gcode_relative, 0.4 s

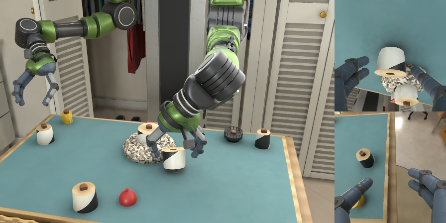R 457 -269 92, 69 14 -71, 20 -98 0, 62, tips 0 -40 146, 12 39 147, -12 39 147. L 548 200 64, -31 -17 -94, 48 -88 0, 73, tips 0 46 146, 12 -45 147, -12 -45 147. Base. Camera 1209 408 499, -85 -29 -43, -32 95 0

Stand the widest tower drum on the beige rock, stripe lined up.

T2 G91 G1 X-2.1 Y-0.3 Z-6.9 A0.0 B0.0 C0.0 S57.2
T2 M100 (thumb) 0.0 -5.1 0.0
T2 M100 (index) 0.0 5.0 0.0
T2 M100 (middle) 0.0 4.9 0.0
